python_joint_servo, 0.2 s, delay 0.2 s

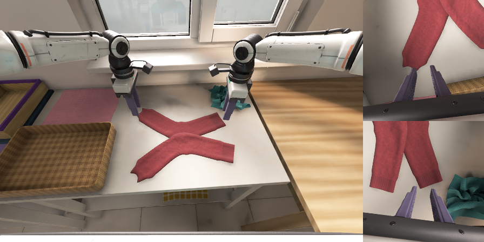R joints 96 27 -114 75 102 -72 -38, 548 -180 834, -1 0 -100, 99 -13 -1, 36. L joints 95 25 -113 67 103 -73 -51, 570 185 834, -1 0 -100, -100 0 1, 36. Torso joints 336. Base. Head 0 52. Camera 145 0 1298, 61 0 -79, 0 -100 0
right.servo_j([1.680, 0.476, -1.981, 1.307, 1.774, -1.258, -0.667])
right.gripper.move(0.036)
left.servo_j([1.657, 0.429, -1.971, 1.169, 1.803, -1.282, -0.886])
left.gripper.move(0.036)
torso.move(0.336)
base.move(0.000, 0.000, 0.000)
head.move(0.000, 0.909)

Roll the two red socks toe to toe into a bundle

right.servo_j([1.612, 0.301, -1.980, 1.034, 1.816, -1.257, -0.804])
left.servo_j([1.562, 0.235, -1.926, 0.832, 1.811, -1.304, -1.085])
head.move(-0.002, 0.909)
